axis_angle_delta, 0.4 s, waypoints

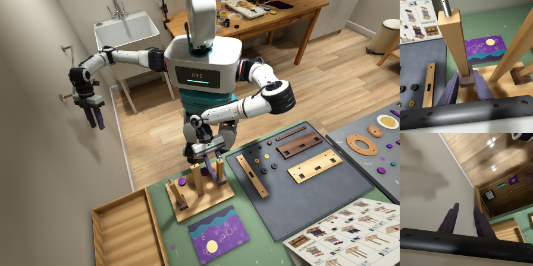R 396 -471 201, 34 0 -94, 0 100 0, 40. L 477 173 141, 50 42 -75, 65 -76 0, 37. Base. Camera 794 247 906, -54 -23 -81, -28 96 -8

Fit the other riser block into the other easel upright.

right position: 0.0 0.0 0.0; rotation: -0.18 0.77 0.62 0.1
left position: -0.1 0.1 -6.7; rotation: -0.96 0.06 -0.27 0.2; gripper: 2.8
base: 0.0 0.0 0.0
